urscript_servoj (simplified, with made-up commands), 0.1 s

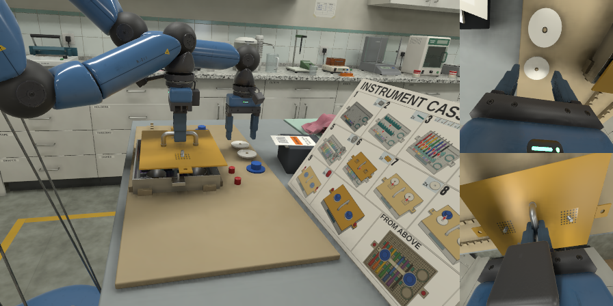R joints -30 14 98 0 -112 30, 453 0 100, 0 0 -100, 0 -100 0, 11. L joints -9 39 48 0 -87 99, 648 126 53, 0 0 -100, -100 0 0, 66. Torso joints 782. Base. Camera 395 -731 355, 23 90 -38, 97 -23 6
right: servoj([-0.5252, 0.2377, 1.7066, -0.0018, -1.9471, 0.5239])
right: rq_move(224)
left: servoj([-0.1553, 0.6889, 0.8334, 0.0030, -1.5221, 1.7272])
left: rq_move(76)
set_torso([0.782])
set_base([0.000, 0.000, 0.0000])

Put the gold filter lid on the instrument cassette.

right: servoj([-0.5293, 0.2290, 1.7237, -0.0020, -1.9550, 0.5277])
right: rq_move(254)
left: servoj([-0.1571, 0.6889, 0.8160, 0.0029, -1.5043, 1.7290])
set_base([0.000, 0.000, -0.0002])
